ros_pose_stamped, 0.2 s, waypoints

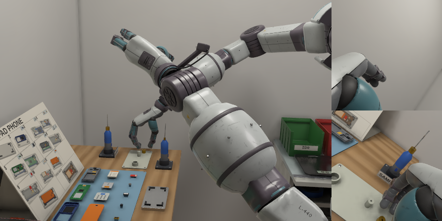R 739 -393 45, -1 0 -100, 99 16 -1, 28, tips 21 33 153, 34 82 154, 9 82 154. L 633 106 515, 16 -99 0, -89 -14 -42, 119, tips 21 14 152, 30 -130 154, 6 -130 154. Base. Camera 423 1155 630, 14 -95 -27, -99 -15 2
right_pose: {position: {x: 0.7392, y: -0.3926, z: 0.0453}, orientation: {x: -0.647, y: -0.763, z: 0.001, w: 0.004}}
right_gripper: {position: 0.0280}
right_thumb: {thumb_x: 0.0215, thumb_y: 0.0334, thumb_z: 0.1530}
right_index: {index_x: 0.0336, index_y: 0.0818, index_z: 0.1542}
right_middle: {middle_x: 0.0090, middle_y: 0.0817, middle_z: 0.1543}
left_pose: {position: {x: 0.6329, y: 0.1060, z: 0.5151}, orientation: {x: 0.425, y: -0.564, z: 0.626, w: 0.331}}
left_gripper: {position: 0.1190}
left_thumb: {thumb_x: 0.0214, thumb_y: 0.0135, thumb_z: 0.1519}
left_index: {index_x: 0.0299, index_y: -0.1296, index_z: 0.1536}
left_middle: {middle_x: 0.0058, middle_y: -0.1301, middle_z: 0.1545}
base: {forward: 0.0000, left: 0.0000, turn_left: 0.000}

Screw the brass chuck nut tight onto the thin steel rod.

right_pose: {position: {x: 0.7395, y: -0.3926, z: 0.0240}, orientation: {x: -0.647, y: -0.763, z: 0.000, w: 0.003}}
right_gripper: {position: 0.0287}
right_thumb: {thumb_x: 0.0216, thumb_y: 0.0330, thumb_z: 0.1529}
right_index: {index_x: 0.0336, index_y: 0.0825, index_z: 0.1542}
right_middle: {middle_x: 0.0090, middle_y: 0.0824, middle_z: 0.1542}
left_pose: {position: {x: 0.6329, y: 0.1058, z: 0.5162}, orientation: {x: 0.424, y: -0.565, z: 0.626, w: 0.329}}
base: {forward: -0.0004, left: -0.0005, turn_left: 0.000}
